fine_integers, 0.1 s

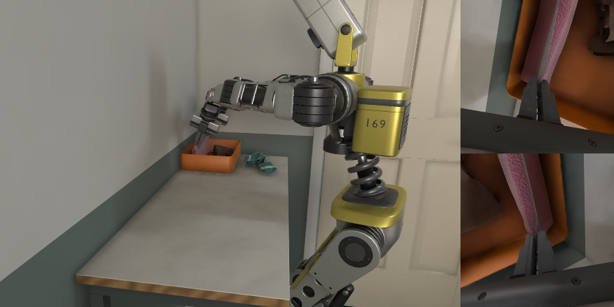R 692 -274 902, 37 7 -93, 85 37 37, 4. L 616 -86 901, 40 1 -92, -84 -40 -37, 4. Base. Camera -201 969 1227, 51 -82 -26, -85 -53 2
69201,-27379,90160,15774,23681,3912,428,61621,-8639,90088,-23981,15731,-4831,384,0,0,0

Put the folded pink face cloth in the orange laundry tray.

66721,-28376,88285,16315,24400,2386,0,59111,-9639,88221,-25060,16665,-3820,0,1,0,-6
